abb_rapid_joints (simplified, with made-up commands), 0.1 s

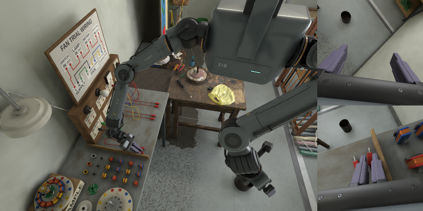R joints 52 52 -120 52 -10 54 -157, 376 -405 30, -1 70 -71, 100 1 0, 12. L joints 120 -5 -139 89 -75 41 123, 457 153 387, -22 48 -85, 67 71 22, 94. Torso joints 607. Camera 771 -65 1040, -59 -28 -76, -39 92 -4
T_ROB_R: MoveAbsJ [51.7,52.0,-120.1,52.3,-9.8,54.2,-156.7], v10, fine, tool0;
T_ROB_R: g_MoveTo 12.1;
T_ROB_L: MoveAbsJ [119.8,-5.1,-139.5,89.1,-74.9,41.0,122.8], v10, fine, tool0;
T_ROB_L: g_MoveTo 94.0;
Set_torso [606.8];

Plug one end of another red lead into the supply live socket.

T_ROB_R: MoveAbsJ [56.4,58.5,-120.2,62.1,-13.7,48.5,-153.3], v400, fine, tool0;
T_ROB_R: g_MoveTo 0.0;
